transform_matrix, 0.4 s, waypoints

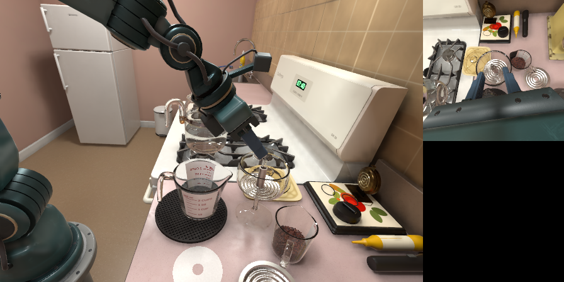R 356 -195 1119, 56 -31 -77, -48 -88 -1, 40. Camera 48 -372 1308, 64 60 -47, 70 -71 5
matrix: 0.670 -0.484 0.563 0.356 -0.375 -0.875 -0.306 -0.195 0.641 -0.006 -0.767 1.119; gripper: 0.040

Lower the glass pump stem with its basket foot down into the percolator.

matrix: 0.674 -0.477 0.564 0.388 -0.368 -0.879 -0.303 -0.211 0.640 -0.004 -0.768 1.078
